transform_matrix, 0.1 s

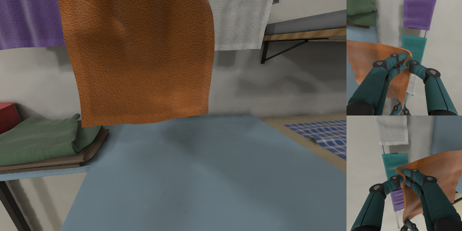R 481 -99 1195, 94 -1 -34, -34 1 -94, 0, tips 0 -7 146, 12 4 147, -12 3 148. L 478 91 1192, 94 -1 -34, 34 2 94, 0, tips 0 7 145, 12 -2 147, -12 1 146. Base. Head -8 23. Camera 200 -14 1077, 91 -14 -39, -15 -99 0
right matrix: -0.012 -0.344 0.939 0.481 -1.000 0.010 -0.010 -0.099 -0.006 -0.939 -0.344 1.195; gripper: 0.000; thumb: 0.000 -0.007 0.146; index: 0.012 0.004 0.147; middle: -0.012 0.003 0.148
left matrix: -0.002 0.338 0.941 0.478 1.000 0.022 -0.006 0.091 -0.023 0.941 -0.338 1.192; gripper: 0.000; thumb: 0.000 0.007 0.145; index: 0.012 -0.002 0.147; middle: -0.012 0.001 0.146
base: 0.000 0.000 0.000
head: -0.148 0.398

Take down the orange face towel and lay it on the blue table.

right matrix: -0.013 -0.344 0.939 0.480 -1.000 0.010 -0.010 -0.099 -0.006 -0.939 -0.344 1.195; thumb: 0.000 0.023 0.127; index: 0.012 -0.020 0.134; middle: -0.012 -0.023 0.133
left matrix: -0.001 0.339 0.941 0.478 1.000 0.023 -0.007 0.092 -0.024 0.941 -0.339 1.191; thumb: 0.000 -0.020 0.128; index: 0.012 0.022 0.133; middle: -0.012 0.022 0.133
base: 0.000 -0.009 0.000
